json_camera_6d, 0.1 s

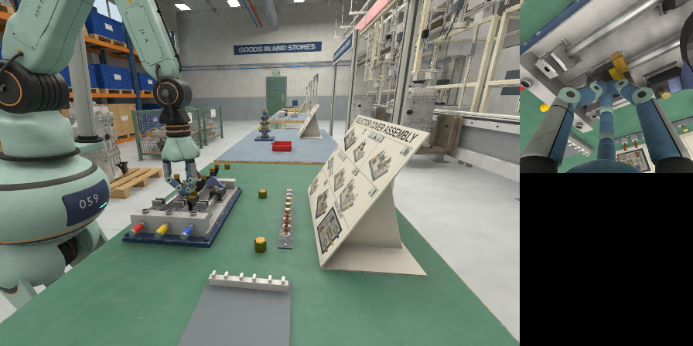R -202 48 660, 3 96 29, 92 -14 36, 0, tips 0 -6 147, 6 4 147, -5 3 145. Base. Camera 1120, -2 -96 -29
{"arm": {"position": [-0.202, 0.048, 0.660], "rotation": [-0.383, -0.259, 0.887, 0.923, -0.137, 0.358], "gripper": 0.000, "thumb": [0.000, -0.006, 0.147], "index": [0.006, 0.004, 0.147], "middle": [-0.005, 0.003, 0.145]}, "base": [0.000, 0.000, 0.000]}

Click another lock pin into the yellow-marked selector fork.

{"arm": {"position": [-0.202, 0.042, 0.659], "rotation": [-0.382, -0.264, 0.886, 0.924, -0.131, 0.359], "gripper": 0.023, "thumb": [0.000, 0.011, 0.134], "index": [-0.017, -0.009, 0.128], "middle": [0.016, -0.009, 0.128]}, "base": [0.000, 0.000, 0.000]}
